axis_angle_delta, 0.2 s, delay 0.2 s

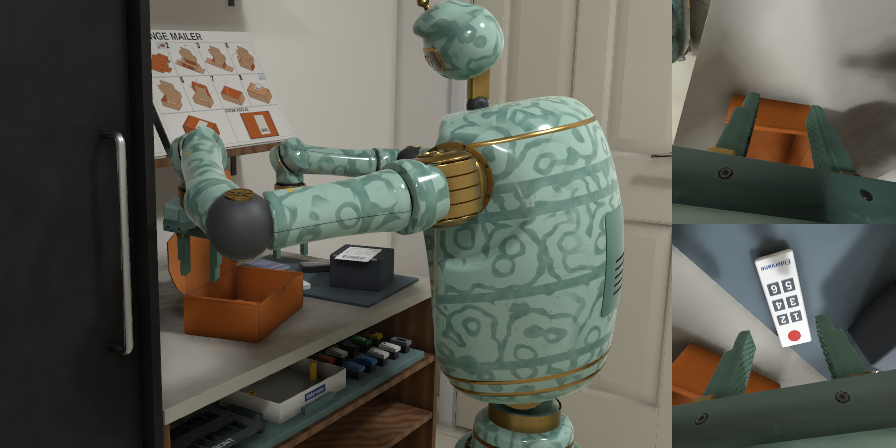R 573 -232 87, 0 0 -100, -62 -79 1, 56. L 520 230 161, 12 -18 -98, 99 10 11, 44. Base. Camera -241 1448 544, 38 -90 -21, -92 -39 1

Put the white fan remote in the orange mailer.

right position: 0.2 -0.5 -0.3; rotation: 0.07 -0.13 0.99 1.6
base: 0.0 0.0 0.0
